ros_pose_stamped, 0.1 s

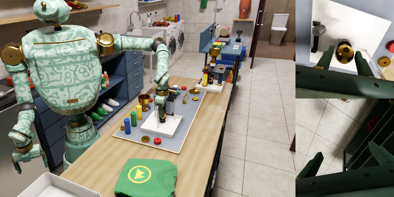R 374 -235 806, 0 0 -100, 0 100 0, 110. L 351 469 950, 0 1 -100, 77 -64 0, 51. Base. Camera 1295 78 1581, -84 27 -46, 32 95 -3
right_pose: {position: {x: 0.3740, y: -0.2347, z: 0.8062}, orientation: {x: 0.000, y: -1.000, z: 0.000, w: 0.000}}
right_gripper: {position: 0.1100}
left_pose: {position: {x: 0.3514, y: 0.4688, z: 0.9505}, orientation: {x: -0.906, y: -0.423, z: -0.002, w: 0.002}}
left_gripper: {position: 0.0506}
base: {forward: 0.0000, left: 0.0000, turn_left: 0.000}

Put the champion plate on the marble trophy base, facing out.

right_pose: {position: {x: 0.3740, y: -0.2348, z: 0.8061}, orientation: {x: 0.000, y: -1.000, z: 0.000, w: 0.000}}
left_pose: {position: {x: 0.3508, y: 0.4686, z: 0.9530}, orientation: {x: -0.906, y: -0.422, z: -0.001, w: 0.003}}
base: {forward: -0.0001, left: 0.0000, turn_left: 0.000}
